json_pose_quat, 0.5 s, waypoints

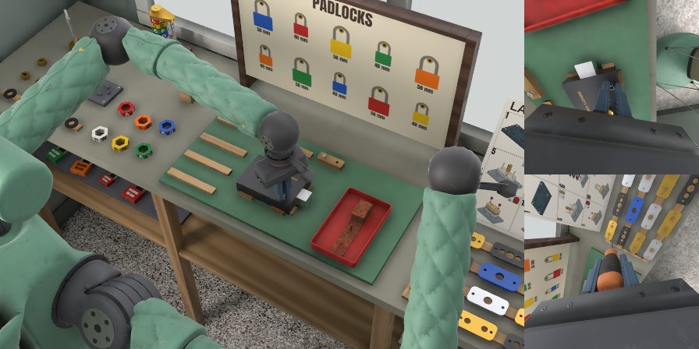R 570 -697 281, 44 0 -90, -75 -55 -36, 29. L 565 -296 70, 0 0 -100, -89 46 0, 9. Camera -283 -877 1361, 52 39 -76, 54 -84 -6
{"right": {"position": [0.570, -0.697, 0.281], "rotation": [0.105, -0.857, 0.464, -0.197], "gripper": 0.029}, "left": {"position": [0.565, -0.296, 0.070], "rotation": [0.001, 0.521, -0.853, -0.001], "gripper": 0.009}}

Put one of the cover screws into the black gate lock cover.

{"right": {"gripper": 0.001}, "left": {"position": [0.565, -0.296, 0.061], "gripper": 0.000}}
